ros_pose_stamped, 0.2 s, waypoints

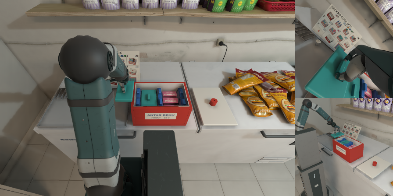R 84 -535 261, 1 0 -100, 0 -100 0, 29, tips 14 16 124, 14 75 125, 6 45 63. Base. Head -90 48. Camera -58 94 865, 0 -67 -74, -100 0 0
pose: {position: {x: 0.0844, y: -0.5353, z: 0.2606}, orientation: {x: 1.000, y: 0.002, z: 0.003, w: 0.002}}
gripper: {position: 0.0287}
thumb: {thumb_x: 0.0145, thumb_y: 0.0159, thumb_z: 0.1244}
index: {index_x: 0.0139, index_y: 0.0746, index_z: 0.1250}
middle: {middle_x: 0.0065, middle_y: 0.0446, middle_z: 0.0626}
base: {forward: 0.0000, left: 0.0000, turn_left: 0.000}
head: {pan: -1.570, tilt: 0.839}

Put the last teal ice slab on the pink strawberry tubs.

pose: {position: {x: 0.0835, y: -0.5351, z: 0.2619}, orientation: {x: 1.000, y: 0.003, z: 0.004, w: 0.002}}
gripper: {position: 0.0134}
thumb: {thumb_x: 0.0156, thumb_y: 0.0408, thumb_z: 0.1194}
index: {index_x: 0.0178, index_y: 0.0505, index_z: 0.1190}
middle: {middle_x: 0.0065, middle_y: 0.0446, middle_z: 0.0625}
base: {forward: -0.0517, left: 0.0000, turn_left: 0.000}
